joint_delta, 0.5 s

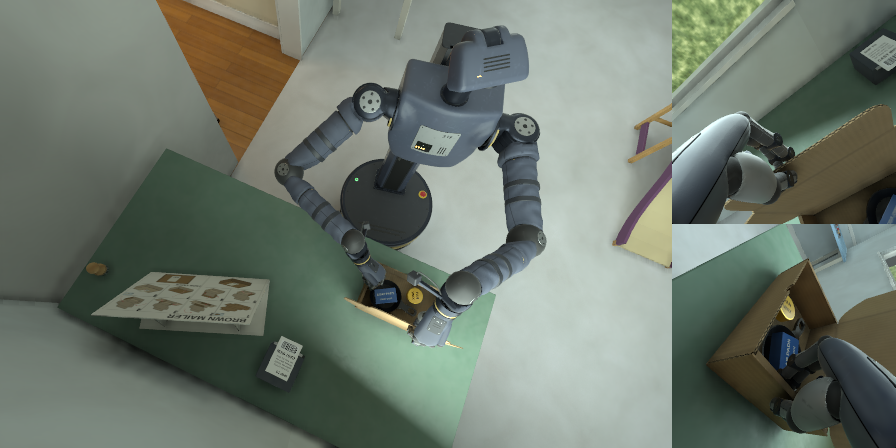R joints 57 41 -67 104 63 -54 -28, 555 -89 844, 37 -7 -93, 20 98 1, 3, tips 15 37 124, 23 55 125, 6 55 125, -10 40 62, -21 40 56. L joints 89 11 -61 67 54 -87 36, 682 28 1079, -2 0 -100, -98 20 2, 0, tips 15 -41 124, 25 -52 126, 7 -53 124, -10 -40 63, -21 -39 57. Torso joints 637. Base. Camera 719 -231 1981, -29 -1 -96, -22 97 5

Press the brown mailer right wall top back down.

R492497497491496509495497t505537480i497483492m499481490r500500496l500500497 L449574490683397557599501t505464479i493519491m497516491r500499495l500499496 B500500500
